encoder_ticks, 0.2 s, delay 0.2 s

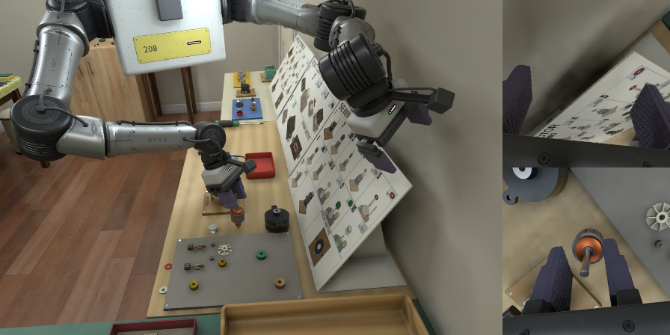R joints 67 18 -104 105 45 -65 -121, 427 30 895, 26 23 -94, 64 -77 -1, 32. L joints 83 18 -82 56 46 -107 -139, 702 254 1131, 11 60 -79, 21 -79 -57, 94. Torso joints 522. Base. Camera 1088 -167 1415, -79 30 -53, 38 92 -5
2808,2256,861,3247,2556,1310,674,32,2998,2253,1119,2682,2573,827,470,94,522,0,0,2048

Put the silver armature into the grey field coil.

2808,2256,861,3246,2556,1311,674,0,2998,2253,1119,2681,2573,827,470,94,522,0,0,2048
